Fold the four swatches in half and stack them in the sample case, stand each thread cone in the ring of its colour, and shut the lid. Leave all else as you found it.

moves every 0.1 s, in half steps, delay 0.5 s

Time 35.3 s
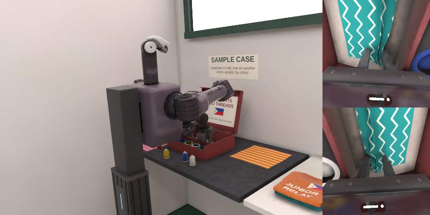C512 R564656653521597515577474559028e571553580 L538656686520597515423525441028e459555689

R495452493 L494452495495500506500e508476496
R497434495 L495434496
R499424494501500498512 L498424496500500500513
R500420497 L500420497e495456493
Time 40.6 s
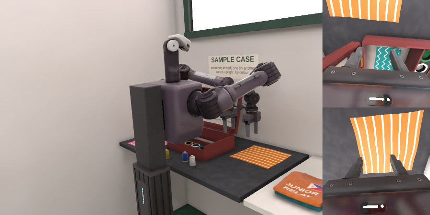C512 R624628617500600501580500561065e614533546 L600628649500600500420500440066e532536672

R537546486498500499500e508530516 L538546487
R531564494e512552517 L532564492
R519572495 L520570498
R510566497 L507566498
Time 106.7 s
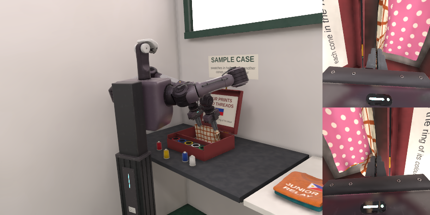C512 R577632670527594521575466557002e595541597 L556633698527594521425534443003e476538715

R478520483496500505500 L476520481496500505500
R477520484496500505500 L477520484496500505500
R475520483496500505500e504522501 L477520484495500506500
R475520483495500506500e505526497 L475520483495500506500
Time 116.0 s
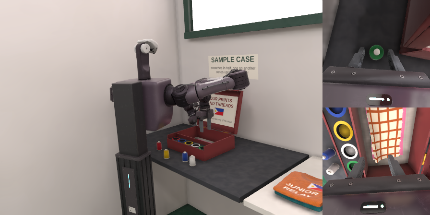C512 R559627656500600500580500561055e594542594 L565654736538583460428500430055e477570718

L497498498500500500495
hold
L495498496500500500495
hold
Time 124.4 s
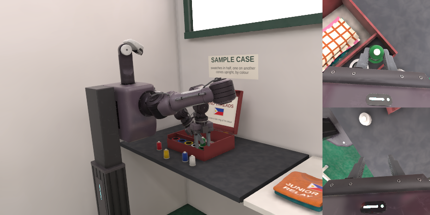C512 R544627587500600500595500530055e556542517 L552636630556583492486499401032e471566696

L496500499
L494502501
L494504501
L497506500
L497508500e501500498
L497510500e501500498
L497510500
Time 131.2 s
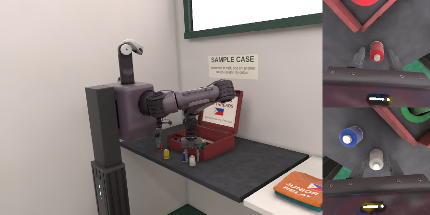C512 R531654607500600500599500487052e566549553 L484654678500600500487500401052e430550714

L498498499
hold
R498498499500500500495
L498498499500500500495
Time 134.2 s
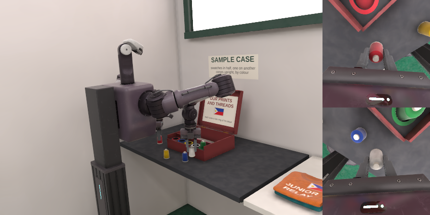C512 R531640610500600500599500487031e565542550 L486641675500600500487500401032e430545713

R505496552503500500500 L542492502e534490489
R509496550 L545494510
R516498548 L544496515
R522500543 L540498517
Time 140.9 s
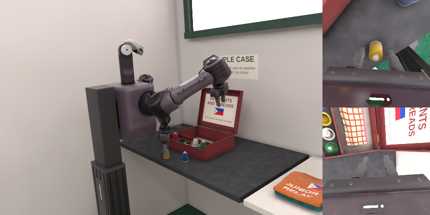C512 R582583642517588545572458555035e556524537 L495654639500600500487500401053e469549698

hold
L497500500
R494500501
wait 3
L497498500500500500495
hold
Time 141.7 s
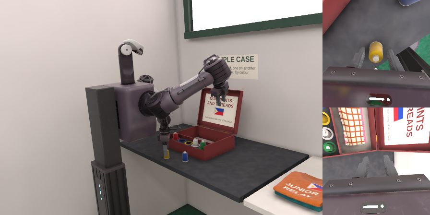C512 R583582642517588545572457555035e556524537 L495654639500600500487500401053e468549698

hold
L497500500
L497500500500500500495
hold
L497498500500500500495
hold
L497500500498500499495
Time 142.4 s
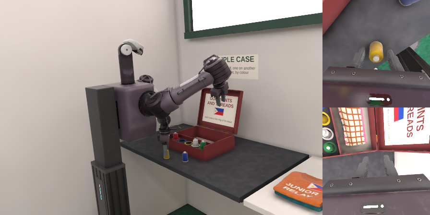C512 R582582642517588545572457555035e556524537 L495654639500600500487500401048e468549698

hold
L497500500500500500495
hold
L498500499500500500495
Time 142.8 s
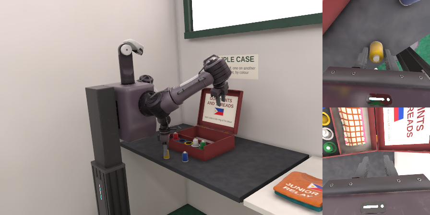C512 R582583642517588545572457555035e556524537 L495654640499600500487500401038e468549698

hold
hold
hold
L497490500
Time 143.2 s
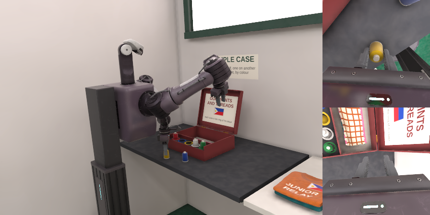C512 R582582642517588545572457555035e556524537 L495654640500600500487500401032e468549698

L497482500
L497472500501500498500
L498462499
L502456501
L505452504
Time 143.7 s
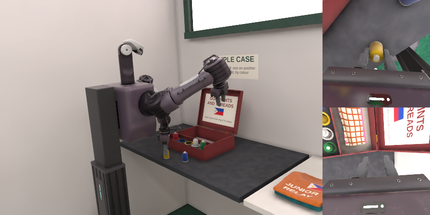C512 R582583643517588545572457555035e556524537 L495653640500600500487500401032e468549698

L517450508e488464499
R497498500 L529452512
L536460516
L539472518
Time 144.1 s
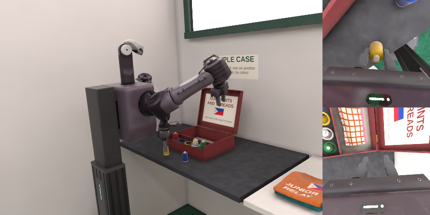C512 R582582642517588545572457555035e556524537 L495646639500600500487500401032e466545699

L542484518
L542494518
L544498519
L547498522
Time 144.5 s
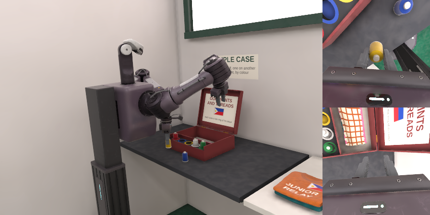C512 R582582642517588545572457555035e556524537 L500637641500600500487500401032e464539698

L548498523e516496487
L548498520
L548498520
L545500520
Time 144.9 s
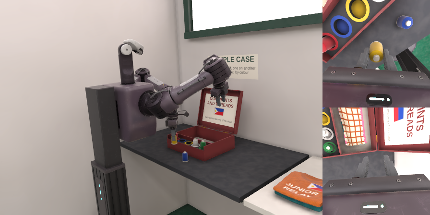C512 R582582643517588545572457555035e556524537 L510634646500600500487500401032e465537697

L539506518
L532510515
L523510510
L514506508
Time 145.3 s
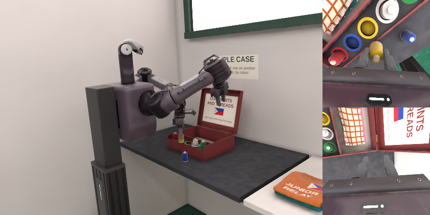C512 R582582642517588545572457555035e556524537 L521634650500600500487500401032e468537695

L505502504
hold
hold
L497500500
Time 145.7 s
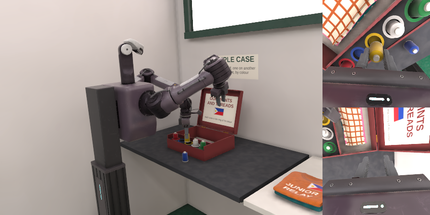C512 R583583642517588545572457555035e556524537 L531636654500600500487500401032e472539691

L497502500
L497504500
L497504500
L497506500
L497508500
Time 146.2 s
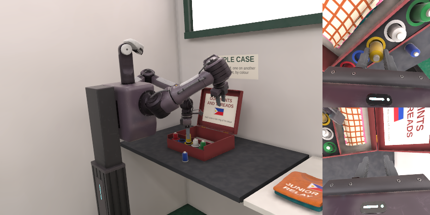C512 R582582642517588545572457555035e556524537 L532636655500600500487500401032e473539691

L497510500
L497510500
L497510500
L497510500
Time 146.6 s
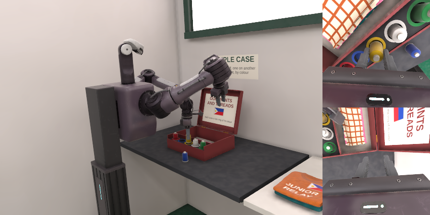C512 R582582642517588545572457555035e556524537 L532637655500600500487500401032e473540691

L496508499
L496504499
hold
L497500500
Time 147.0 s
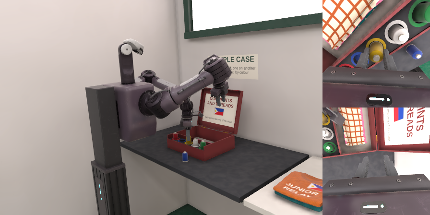C512 R582582642517588545572457555035e556524537 L532640655500600500487500401032e474542691

hold
hold
L497500500500500500510
L497500500500500500509
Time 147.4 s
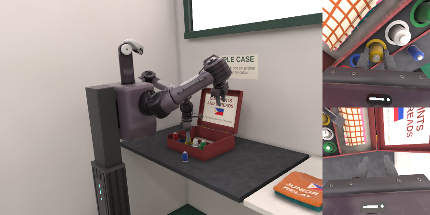C512 R582582642517588545572457555035e556524537 L532642655500600500487500401032e474542691

hold
hold
hold
hold
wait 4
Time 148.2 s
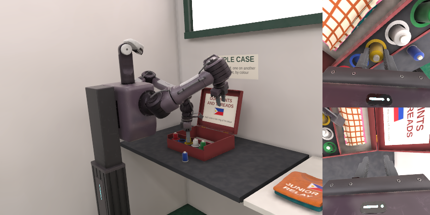C512 R582582642517588545572457555035e556524537 L532642655500600500487500401039e474543691

L497490500e501490496
L497480500
L497470500
L497466500500498500511
L497464500
L495464496
L489468479
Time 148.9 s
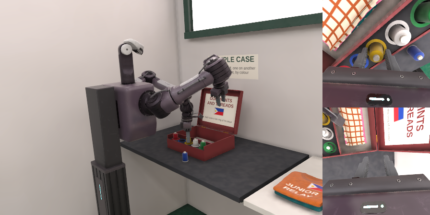C512 R582583643517588545572457555035e556524537 L532641655500600500487500401041e474542691

L481476460
L478486450
L480494448
L482502448e516500482
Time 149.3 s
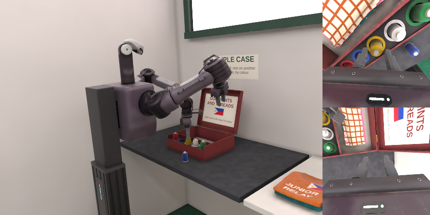C512 R582582642517588545572457555035e556524537 L532633655500600500487500401041e472537691

L484506446e519500479
L484506446
L487508449
L486512456
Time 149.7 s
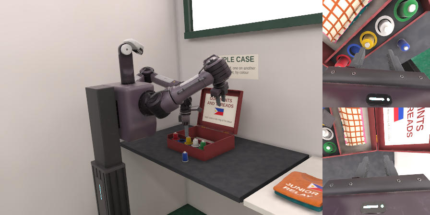C512 R582582642517588545572457555035e556524537 L528629646500600500487500401052e474536689

L485516460
L487526464
L489538469
L491546480
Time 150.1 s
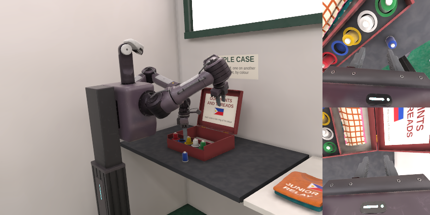C512 R582582642517588545572457555035e556524537 L526630635500600500487500401052e477536685

L493548489
L497548495e511524493
L498546499e508522496
L497538500e506522499
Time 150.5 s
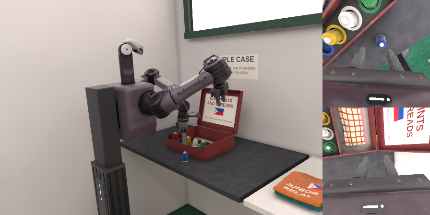C512 R582582642517588545572457555035e556524538 L523635625500600500487500401052e482541680

L496532499e507520495
L497524500
L497518500
hold
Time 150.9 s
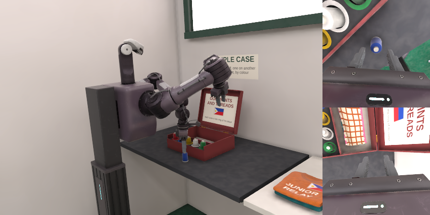C512 R582582643517588545572457555035e556524538 L523646623500600500487500401052e485547678

hold
hold
L497498500498500499495
hold
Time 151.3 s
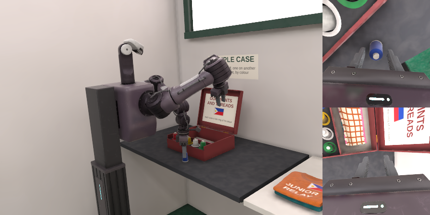C512 R582583642517588545572457555035e556524538 L522653623500600500487500401052e486550677

hold
L497500500
hold
L497498500500500500495
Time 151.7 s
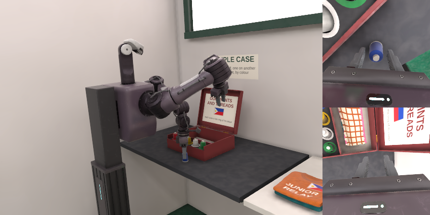C512 R582582642517588545572457555035e556524538 L522654623500600500487500401052e486550677

L497498500
L497498500500500500495
hold
L497500500501500498495
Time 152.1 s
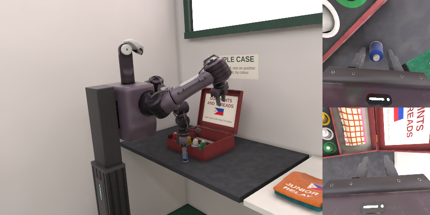C512 R582582642517588545572457555035e556524538 L522654623500600500487500401047e486550678

hold
L497500500500500500495
hold
L497498500500500500495
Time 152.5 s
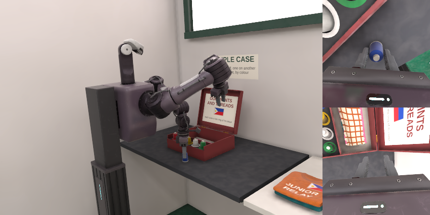C512 R582582642517588545572457555035e556524538 L522654623500600499487500401037e486550678

hold
hold
L497490500
L497480500
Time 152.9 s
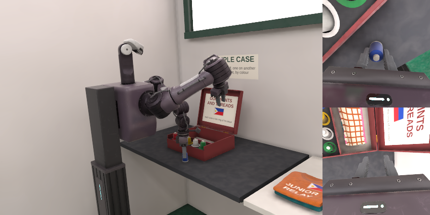C512 R582582642517588545572457555035e556524538 L522654623500600500487500401032e486550678

L499472502500502500500
L499464502
L496458502
L492454507
L487456523e480470519
L479458537e472468526
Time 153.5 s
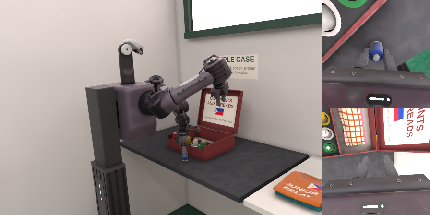C512 R582582642517588545572457555035e556524538 L522651623500600500487500401032e485548678

L476466547
L476476550
L478482551
L479486552
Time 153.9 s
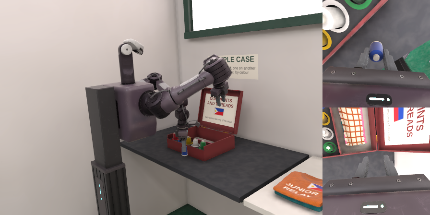C512 R582582642517588545572457555035e556524538 L522642624500600500486500401032e482543681

L481490554
L482492555
L489494555
L495496555e471490518
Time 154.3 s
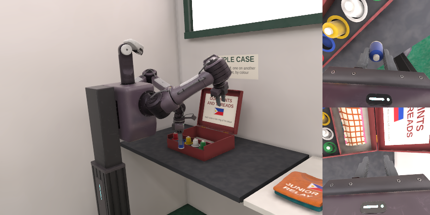C512 R582582643517588545572457555035e556524538 L518636633500600500486500401032e476539688

L503498554502500501500
L510500551
L519500550
L524500547
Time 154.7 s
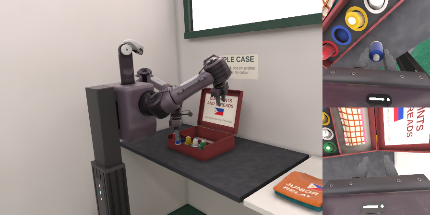C512 R582582642517588545572457555035e556524537 L514633647500600500486500401032e465537697

L524504537
L520510526
L516510518
L510506513
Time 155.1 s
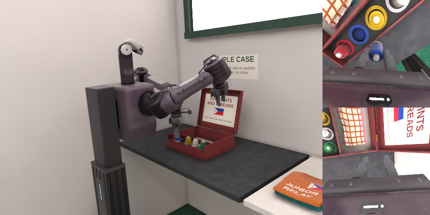C512 R582582642517588545572457555035e556524537 L515633659500600500486500401032e461536700

L503502505
L499500502
hold
hold
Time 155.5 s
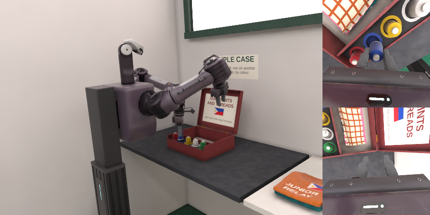C512 R582582643517588545572457555035e556524537 L521635666499600500486500401032e462538700

L497500500
L497502500
L498504499
L498506499
L497508500
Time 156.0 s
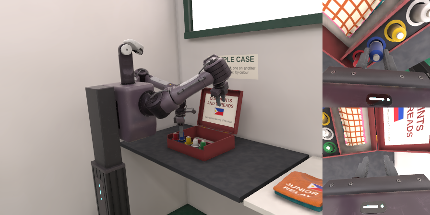C512 R582582643517588545572457555035e556524537 L522636667500600500486500401032e462538700

L497508500
L497510500
L497510500
L498510499
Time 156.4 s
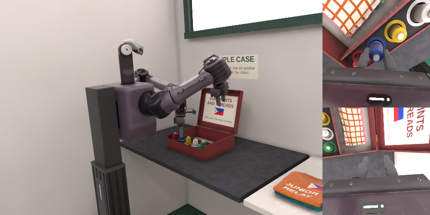C512 R582582643517588545572457555035e556524537 L522637667500600501486500401032e462539700

L497508498
L496508499
L497506500
hold
